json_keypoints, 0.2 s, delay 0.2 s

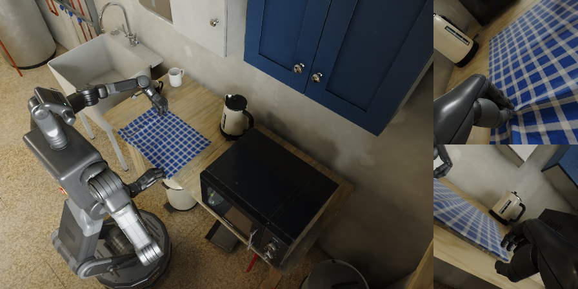R 281 -116 887, 64 -3 -77, 76 -4 64, 26, tips 15 26 124, 21 67 125, 4 67 125, -13 67 122, -27 70 109. L 572 207 880, 1 -3 -100, -21 98 -3, 0, tips 14 -39 125, 22 -49 125, 3 -49 126, -12 -47 121, -27 -49 109. Camera -132 -910 2261, 44 42 -80, 68 -73 0
{"right": {"points": [203.4, -112.4, 978.3, 262.9, -115.3, 871.6, 298.3, -117.1, 901.4], "thumb": [15.4, 25.8, 124.4], "index": [20.6, 67.1, 124.9], "middle": [4.0, 67.2, 125.2], "ring": [-12.7, 67.4, 121.9], "little": [-27.5, 69.7, 109.5]}, "left": {"points": [570.8, 210.0, 1000.2, 569.5, 216.8, 880.0, 573.6, 197.2, 880.5], "thumb": [13.6, -39.1, 125.0], "index": [21.9, -48.9, 125.2], "middle": [3.5, -48.8, 126.3], "ring": [-12.2, -47.0, 121.5], "little": [-27.2, -48.9, 109.3]}}

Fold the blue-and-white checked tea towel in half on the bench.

{"right": {"points": [203.4, -112.3, 978.2, 262.8, -115.3, 871.4, 298.5, -117.1, 901.6], "thumb": [15.3, 25.5, 124.0], "index": [20.5, 67.9, 125.0], "middle": [4.0, 67.3, 125.2], "ring": [-12.7, 67.5, 121.8], "little": [-27.7, 68.8, 108.9]}, "left": {"points": [567.7, 205.2, 1019.1, 566.4, 212.0, 898.9, 570.6, 192.5, 899.4], "thumb": [20.4, -78.0, 104.8], "index": [18.0, -27.3, 114.6], "middle": [5.0, -37.2, 120.0], "ring": [-12.2, -46.9, 121.5], "little": [-27.1, -48.8, 109.3]}}
